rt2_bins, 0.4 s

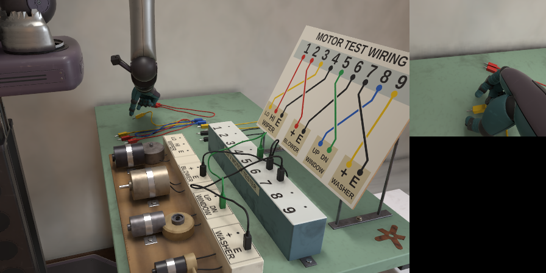R 311 246 39, -34 26 -90, 61 79 0, 23, tips 14 20 125, 15 72 126, 6 44 74, -10 40 66, -21 39 60. Base. Camera 148 -930 489, 30 85 -43, 94 -33 0

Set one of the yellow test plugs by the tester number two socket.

0 136 121 144 126 125 142 210 129 130 128 128 126 128 128 128 128 128 128 128 128 128 128 128 128 128
